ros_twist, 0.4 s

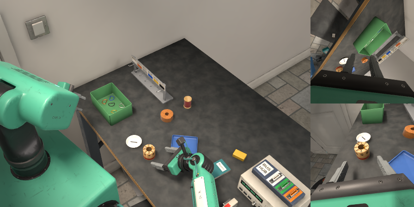R 534 74 49, -7 86 -51, 100 8 0, 81. L 449 444 167, 63 -17 -76, 76 35 55, 39. Camera -70 -477 1210, 50 48 -72, 68 -74 -2

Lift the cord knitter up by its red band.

right_twist: {linear: {x: -0.001, y: 0.013, z: -0.007}, angular: {x: 0.02, y: 0.00, z: 0.02}}
right_gripper: {position: 0.081}
left_twist: {linear: {x: 0.000, y: 0.000, z: 0.000}, angular: {x: -0.28, y: 0.08, z: 0.35}}
left_gripper: {position: 0.039}
